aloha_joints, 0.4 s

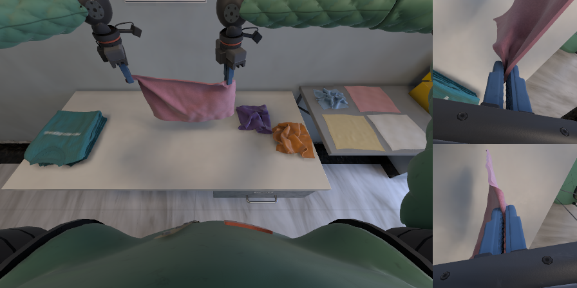R joints 102 36 -96 118 98 -86 142, 649 -41 1228, 0 0 -100, -87 -49 0, 5. L joints 103 64 -98 121 97 -90 -9, 653 321 1231, 0 0 -100, -91 -41 0, 5. Torso joints 832. Base. Head 0 56. Camera 136 3 1578, 55 0 -83, 0 -100 0
[1.799, 1.121, -1.708, 2.108, 1.686, -1.573, -0.165, 0.05, 1.774, 0.628, -1.681, 2.055, 1.712, -1.503, 2.473, 0.04, 0.832, 0.000, 0.000, 0.000, -0.001, 0.979]

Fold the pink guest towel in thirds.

[1.798, 1.125, -1.708, 2.108, 1.686, -1.573, -0.171, 0.03, 1.775, 0.623, -1.681, 2.052, 1.713, -1.506, 2.477, 0.02, 0.832, 0.000, 0.021, -0.001, 0.000, 0.978]
